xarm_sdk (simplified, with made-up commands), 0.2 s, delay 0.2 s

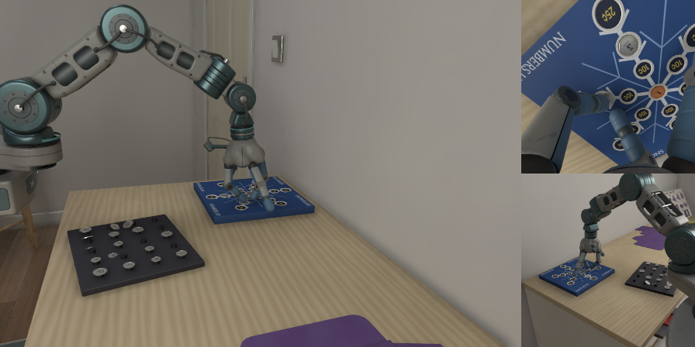R 682 -165 38, 10 0 -99, 99 8 10, 8, tips 0 -11 155, 124 0 138, 0 16 157, -124 0 138. Base. Camera 321 -1077 403, 38 88 -29, 92 -39 3
arm.set_servo_cartesian([682.4, -164.6, 38.1, 174.1, 0.3, 94.7])
arm.set_gripper_position(44)
arm.move_thumb(0.0, -11.5, 154.8)
arm.move_index(123.5, 0.0, 138.4)
arm.move_middle(0.0, 15.9, 157.5)
arm.move_ring(-123.9, 0.0, 138.2)
base.move(0.0, 0.0, 0.0)

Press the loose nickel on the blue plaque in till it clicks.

arm.set_servo_cartesian([660.2, -176.6, 64.1, 174.8, 0.1, 94.9])
arm.set_gripper_position(98)
arm.move_thumb(0.0, -20.4, 160.1)
arm.move_index(123.8, 0.0, 138.2)
arm.move_middle(0.0, 15.7, 157.5)
arm.move_ring(-123.9, 0.0, 138.7)
base.move(0.2, 0.0, 0.0)
